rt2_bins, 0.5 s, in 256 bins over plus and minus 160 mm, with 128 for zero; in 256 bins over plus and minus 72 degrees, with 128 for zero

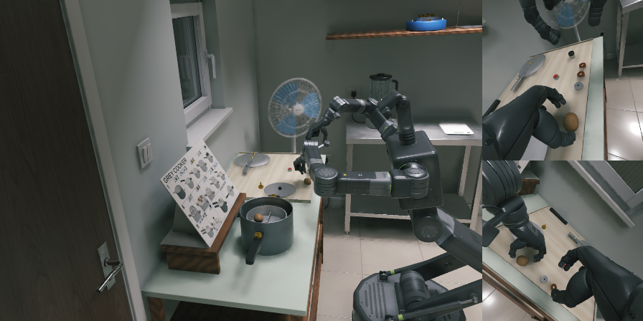R 462 -257 202, 0 0 -100, 99 13 0, 46, tips 15 16 124, 24 77 125, 6 77 125, -10 40 66, -21 39 60. L 506 -158 70, -14 -10 -99, -58 81 0, 59, tips 15 -10 124, 24 -84 125, 6 -84 125, -10 -40 67, -21 -39 60. Base. Camera 348 1667 911, 25 -89 -38, -97 -24 -7

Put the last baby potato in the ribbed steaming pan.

0 128 128 128 128 128 128 133 128 128 128 128 128 128 128 128 128 128 128 128 128 128 128 128 129 124 128 128 134 96 128 128 128 128 128 128 128 128 128 128 128 128 128 128 128 128 128 128
